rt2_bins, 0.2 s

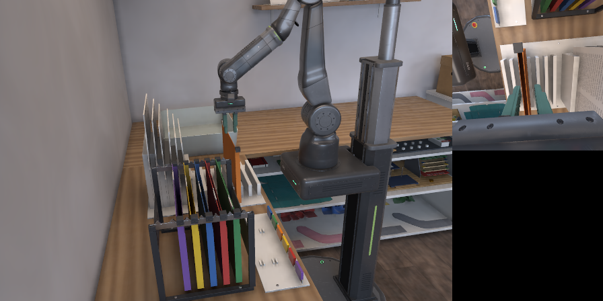R 374 -99 288, 1 1 -100, 100 -1 1, 24. Base. Camera 592 1194 766, -14 -91 -40, -98 17 -5

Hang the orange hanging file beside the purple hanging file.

0 125 123 128 128 128 128 200 128 128 128
